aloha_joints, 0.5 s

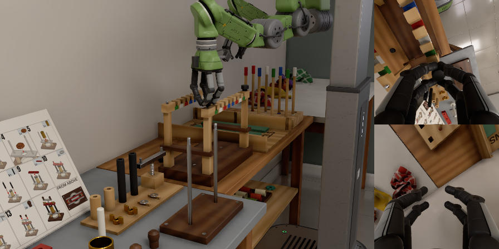R joints 21 -6 76 43 119 151 42, 504 -347 1038, 1 3 -100, 56 83 3, 33, tips 18 -25 146, 18 25 147, -18 24 146, -18 -25 147. L joints 77 -20 88 43 122 145 22, 178 595 1022, 0 -1 -100, -92 40 -1, 0, tips 19 7 145, 18 -4 144, -18 -4 144, -18 7 145. Torso joints 800. Base. Camera -407 1739 1301, 48 -84 -26, -87 -49 -2
[1.335, -0.343, 1.532, 0.748, 2.137, 2.534, 0.389, 0.00, 0.019, 0.007, 0.145, 0.018, -0.004, 0.144, -0.018, -0.004, 0.144, -0.018, 0.007, 0.145, 0.362, -0.096, 1.331, 0.758, 2.085, 2.639, 0.726, 0.26, 0.018, -0.025, 0.146, 0.018, 0.025, 0.147, -0.018, 0.024, 0.146, -0.018, -0.025, 0.147, 0.800, 0.000, 0.000, 0.000]

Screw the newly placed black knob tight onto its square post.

[1.337, -0.348, 1.540, 0.738, 2.157, 2.514, -0.714, 0.00, 0.018, 0.006, 0.145, 0.018, -0.003, 0.144, -0.018, -0.002, 0.144, -0.018, 0.003, 0.144, 0.362, -0.097, 1.327, 0.761, 2.087, 2.636, 0.728, 0.26, 0.018, -0.025, 0.146, 0.018, 0.025, 0.147, -0.018, 0.023, 0.147, -0.018, -0.024, 0.147, 0.801, 0.000, 0.000, 0.000]
